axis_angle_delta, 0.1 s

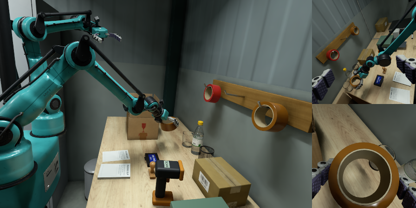R 723 194 171, 60 49 -63, 70 -70 13, 103. L 352 308 643, 57 -74 -36, -82 -54 -19, 116. Camera 412 -782 559, 21 95 -25, 98 -19 8

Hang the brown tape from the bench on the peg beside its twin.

right position: 1.0 -4.9 3.9; rotation: 0.32 -0.76 -0.57 12.8; gripper: 9.3
left position: 0.0 0.0 0.0; rotation: 0.78 -0.33 0.53 0.1
